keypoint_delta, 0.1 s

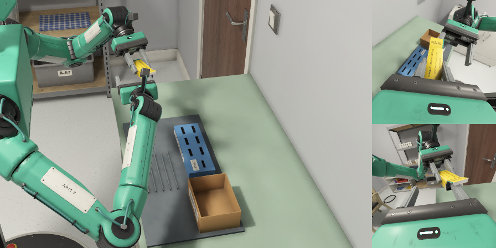R -156 898 1390, -27 8 96, 96 -1 27, 85. L -133 898 1451, 44 52 -74, -86 0 -51, 37. Base. Camera 1214, 1 61 79, 100 -2 0

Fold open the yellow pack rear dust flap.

R503500502500500500500500500 L500500500506500503495500497 B500500500
